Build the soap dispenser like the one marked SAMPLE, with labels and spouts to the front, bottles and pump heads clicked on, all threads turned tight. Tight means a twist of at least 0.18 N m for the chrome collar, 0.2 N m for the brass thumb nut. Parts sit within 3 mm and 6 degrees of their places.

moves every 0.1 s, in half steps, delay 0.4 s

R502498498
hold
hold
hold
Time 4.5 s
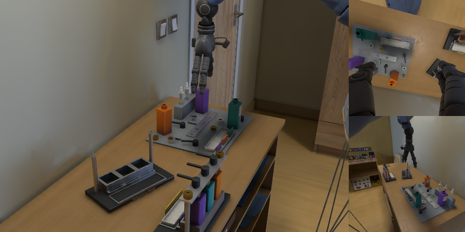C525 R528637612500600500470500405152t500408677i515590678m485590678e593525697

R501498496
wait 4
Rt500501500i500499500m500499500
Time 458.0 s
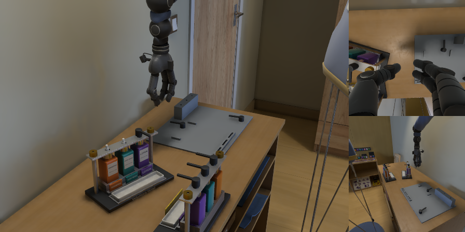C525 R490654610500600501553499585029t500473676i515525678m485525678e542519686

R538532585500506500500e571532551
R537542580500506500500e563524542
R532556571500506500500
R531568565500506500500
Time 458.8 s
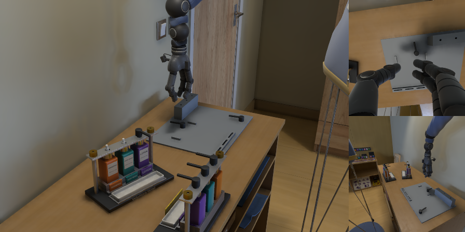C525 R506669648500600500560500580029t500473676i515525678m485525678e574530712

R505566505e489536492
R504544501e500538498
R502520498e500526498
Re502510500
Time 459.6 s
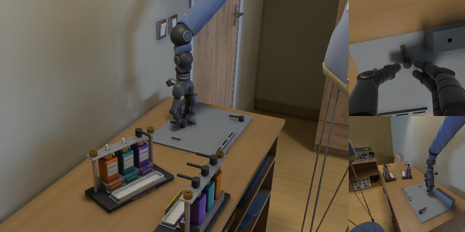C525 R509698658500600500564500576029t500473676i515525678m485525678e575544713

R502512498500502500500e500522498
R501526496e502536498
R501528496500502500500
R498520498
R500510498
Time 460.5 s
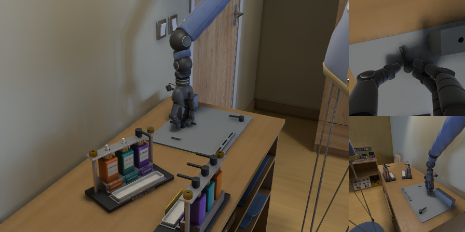C525 R509704658500600500566500576029t500473676i515525678m485525678e574549712

R500496498t500505500i500495500
Rt500505500i500495500m500495500
Rt500505500i500495500m500495500
Rt500505500i500495500m500495500
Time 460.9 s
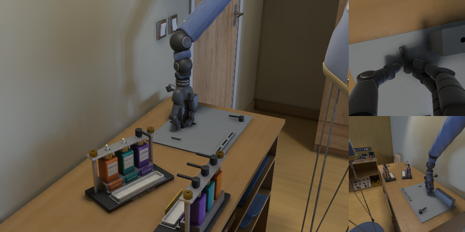C525 R509704658500600500565500576029t500473676i515525678m485525678e574550712

Rt500505500i500495500m500495500
Rt500499500i500495500m500500499
Rt500501500i500499500m500499500
Rt500510496i500494497m500492497
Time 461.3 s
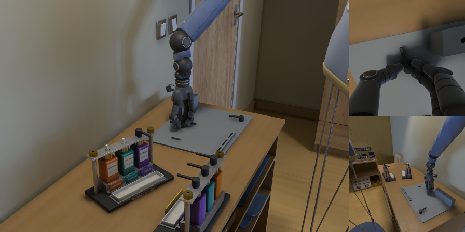C525 R509704658500600500566500576019t500479676i515520678m485520678e574550712

Rt500519492i500488495m500486495
Ri500488495
hold
Ri500488495m500486495
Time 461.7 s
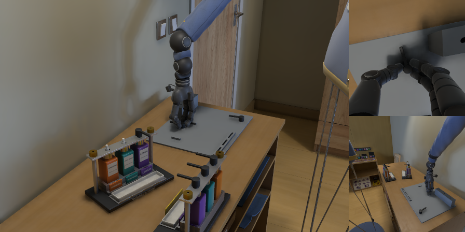C525 R509704658500600500565500576015t500480677i515516679m485519678e574550712

Ri500487495
Rt500516493
R502492498500502500500t500517493m500485495
R502476498500510500500t500518492i500487494m500485494
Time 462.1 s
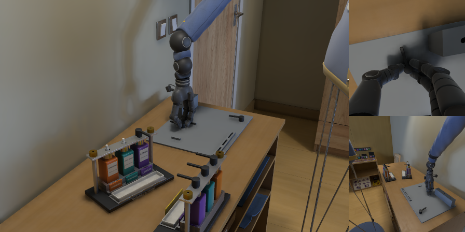C525 R509704658500600500565500576011t500483676i515515678m485518678e574550712

R501454496500522500500i500486494m500484494
R499424492500544500500
R498404488500564500500t500520491i500485494m500483493
R493398477500572500500t500522490i500483493m500481492e515470510
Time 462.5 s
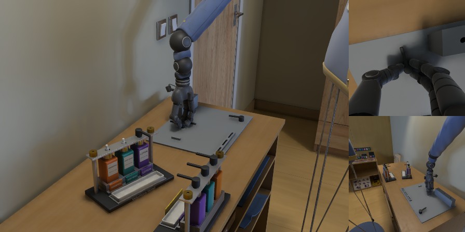C525 R509704658500600500566500575011t500483676i515515678m485517678e575550712

R487398466500574500500e500470502
R481404453498574498500
R474414444498574498500
R470426433500574498500
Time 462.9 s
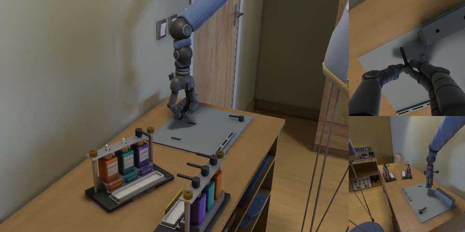C525 R508689656499600500586501551010t500483676i515515677m485517678e580545715

R467432422500576500500e444484469
R464446416498574500500e435484462
R463458411498574498500
R459466407498574500500
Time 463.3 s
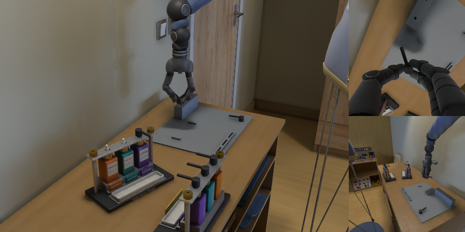C525 R504669647498600499600502497010t500484676i515515677m485517678e578540715

R459476407498574500500
R460484405498574500500
R460488403498574500500
R458492403498574500500
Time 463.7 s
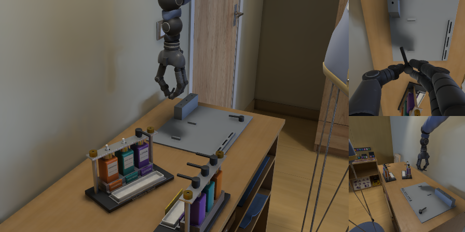C525 R496657629498600499582501443010t500484676i515515677m485517678e564537706

R458496405498574500500
R460498405498574500500
R460498405498572502500
R460496405498572502500
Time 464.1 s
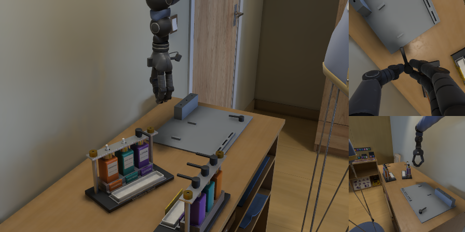C525 R486653608498600499538500408010t500484676i515515677m485517678e548539693

R460496405498574500500e433438409
R458498403498574500500e432414401
R453492398498580502500
R458502403498576500500e453506412
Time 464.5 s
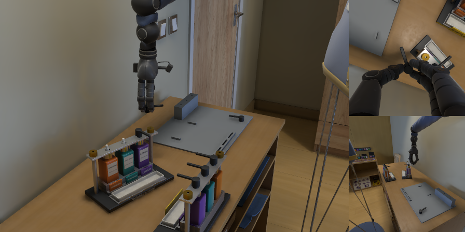C525 R476653587498600499483498402010t500484676i515515677m485517678e533543677

R464514418496570499500e463522426
R477524448498552502500
R491530476498534502500
R499518492498516502500
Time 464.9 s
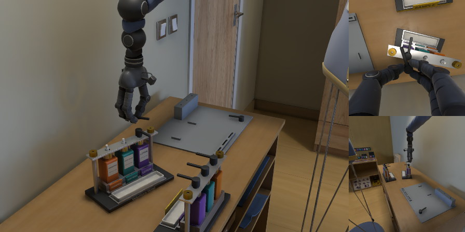C525 R466653566497600499433497426010t500484676i515515677m485517678e519533656

R502504498
R503498496500500502500
R503498496
hold
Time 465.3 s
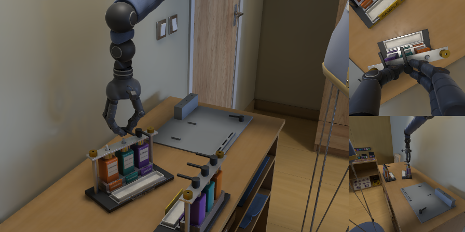C525 R460659554497600498409497460010t500484676i515515677m485517678e513539644

hold
hold
hold
hold
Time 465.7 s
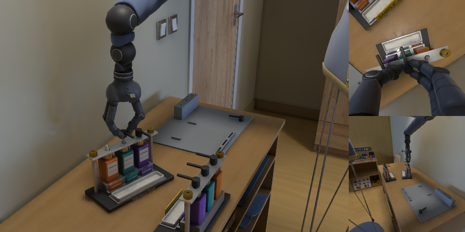C525 R460660553497600498408496461010t500484676i515515677m485517678e513540644

hold
R502500498502500502500
R504504499503500505500
R504506499503498505500
R504506499
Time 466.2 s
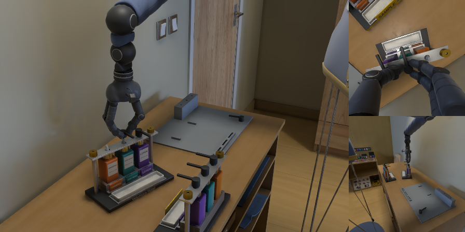C525 R460660553497600498408496461010t500484676i515515677m485517678e513540644

R504506499500500502500
R502506498
R502506498
R504508499
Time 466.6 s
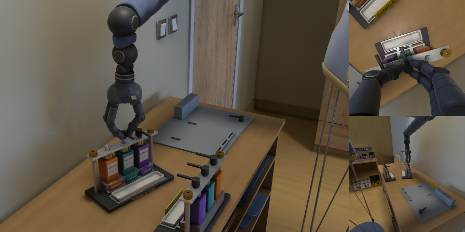C525 R460661553494600500408495461010t500484676i515515677m485517678e513540643

R504510499
R502498498
hold
hold
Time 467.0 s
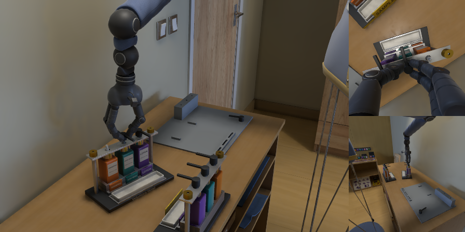C525 R460662553493600499408494461010t500484676i515515677m485517678e513541644

hold
hold
hold
Rm500480491
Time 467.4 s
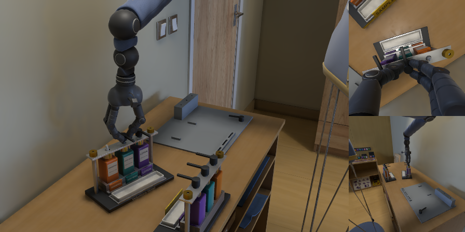C525 R460663553494600499408494461010t500483676i515515677m485517678e513542644

R502500498t500528485i500478490m500474488
R502504498t500529484i500477489
R502508498
R502512498t500529485
R502516498
R502520498
R502522498t500530484m500475489
R502526498
